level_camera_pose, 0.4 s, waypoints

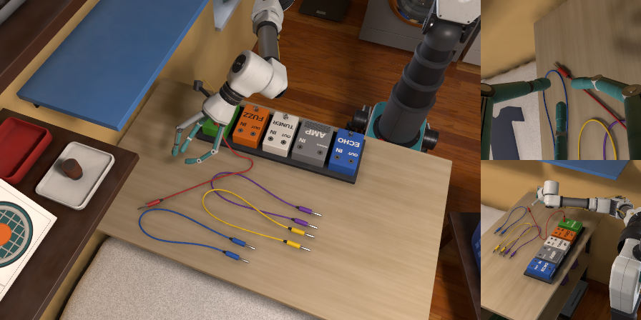R -174 912 599, -63 70 -34, 66 71 25, 32, tips 0 -22 200, 19 11 200, -19 11 199. Base. Camera 1842, -2 84 53, 100 2 0
R457728400437570466566571525032t500500500i500500500m500500500 B500500500

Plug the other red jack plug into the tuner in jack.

R453744392437570466561572533032i501500500
